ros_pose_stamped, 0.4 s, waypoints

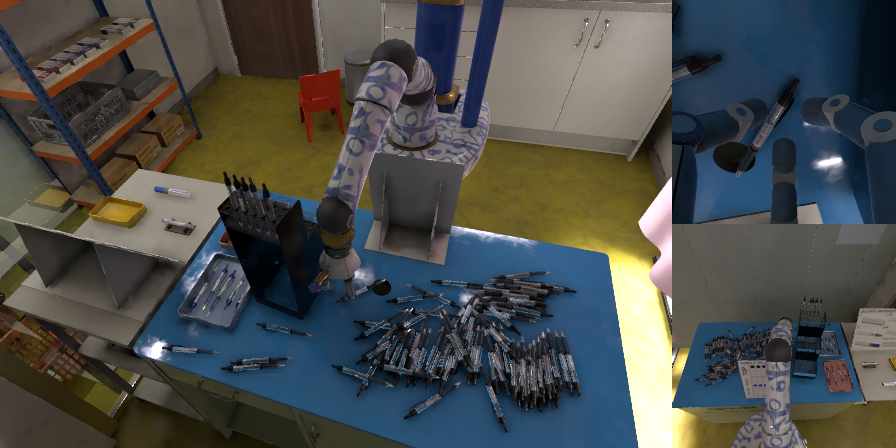R 615 -2 61, 1 0 -100, -65 -76 0, 27, tips 0 -21 147, 19 10 146, -18 11 146. Base. Camera 1076 251 858, -60 -33 -73, -41 91 -7
pose: {position: {x: 0.6150, y: -0.0020, z: 0.0615}, orientation: {x: 0.938, y: -0.347, z: 0.006, w: 0.000}}
gripper: {position: 0.0267}
thumb: {thumb_x: 0.0000, thumb_y: -0.0214, thumb_z: 0.1466}
index: {index_x: 0.0189, index_y: 0.0105, index_z: 0.1463}
middle: {middle_x: -0.0183, middle_y: 0.0106, middle_z: 0.1464}
base: {forward: 0.0000, left: 0.0000, turn_left: 0.000}

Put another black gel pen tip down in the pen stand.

pose: {position: {x: 0.5944, y: 0.0014, z: 0.0294}, orientation: {x: 0.942, y: -0.337, z: 0.006, w: 0.000}}
gripper: {position: 0.0269}
thumb: {thumb_x: 0.0000, thumb_y: -0.0211, thumb_z: 0.1467}
index: {index_x: 0.0193, index_y: 0.0108, index_z: 0.1470}
base: {forward: 0.0000, left: -0.0002, turn_left: 0.000}
